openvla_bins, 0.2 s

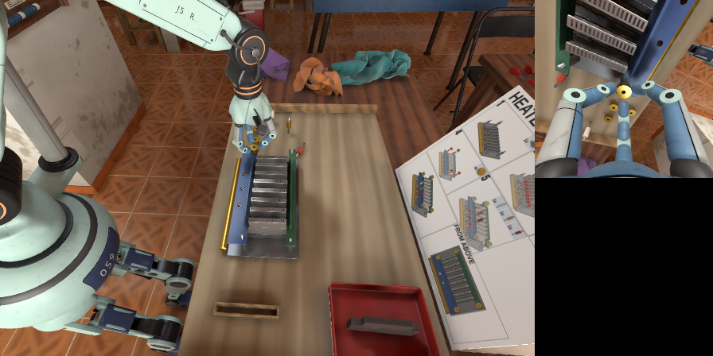R -35 -88 679, 4 63 77, -98 -13 15, 26, tips 0 -21 146, 18 11 147, -18 10 146. Base. Camera 566, -3 -63 -77

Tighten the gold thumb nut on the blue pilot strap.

128 130 130 127 111 107 47 128 128 128 128 128 128 128 128 128 128 128 128
